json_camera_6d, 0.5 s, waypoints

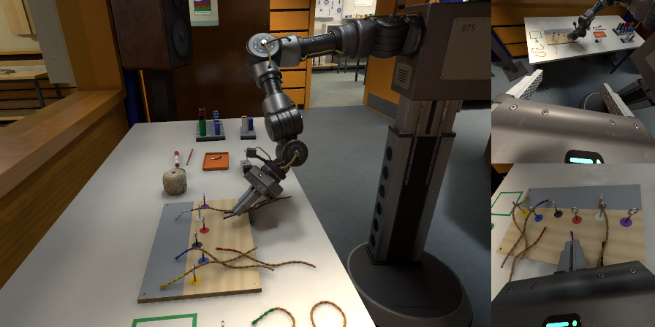R -20 123 807, -68 73 -3, -43 -36 83, 3. L 712 -195 470, -79 40 46, 35 -34 88, 110. Camera 492, -2 -91 -42
{"right": {"position": [-0.020, 0.123, 0.807], "rotation": [-0.591, -0.577, -0.563, -0.432, -0.363, 0.826], "gripper": 0.003}, "left": {"position": [0.712, -0.195, 0.470], "rotation": [-0.503, -0.855, -0.130, 0.346, -0.337, 0.876], "gripper": 0.110}}

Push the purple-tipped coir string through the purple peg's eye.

{"right": {"position": [-0.037, 0.075, 0.905], "rotation": [-0.628, -0.627, -0.462, -0.251, -0.399, 0.882], "gripper": 0.000}, "left": {"position": [0.712, -0.195, 0.470], "rotation": [-0.503, -0.855, -0.129, 0.346, -0.336, 0.876], "gripper": 0.110}}
